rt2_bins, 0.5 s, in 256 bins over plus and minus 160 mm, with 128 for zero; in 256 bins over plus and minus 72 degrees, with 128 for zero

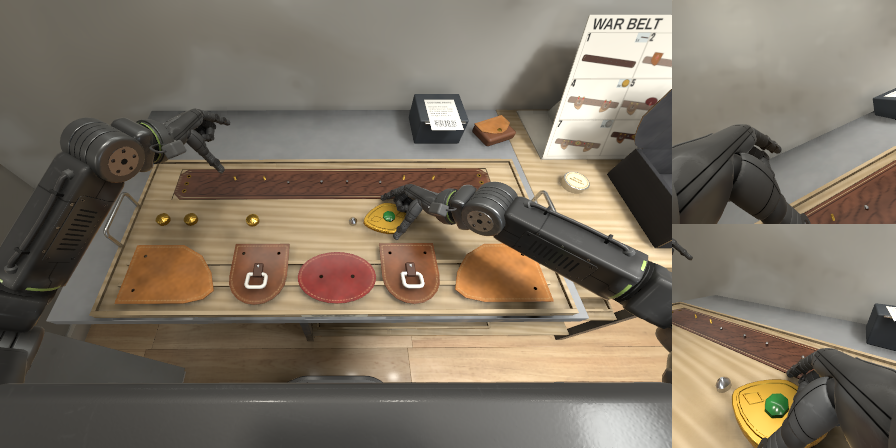R 472 -118 26, -11 61 -79, 98 18 0, 61, tips 13 -11 103, 13 89 104, 5 37 62, -8 33 55, -17 32 50. L 551 216 154, 26 -45 -85, -95 2 -30, 61, tips 13 11 103, 13 -89 104, 5 -37 62, -8 -34 55, -18 -33 50. Base. Head 0 58. Camera 122 0 553, 53 0 -85, 0 -100 0

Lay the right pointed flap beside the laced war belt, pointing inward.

0 128 128 127 128 129 128 89 128 132 129 127 125 129 128 128 128 128 128 128 128 128 128 128 128 128 128 128 128 63 128 128 128 128 128 128 128 128 128 128 128 128 128 128 128 128 128 128 128 128
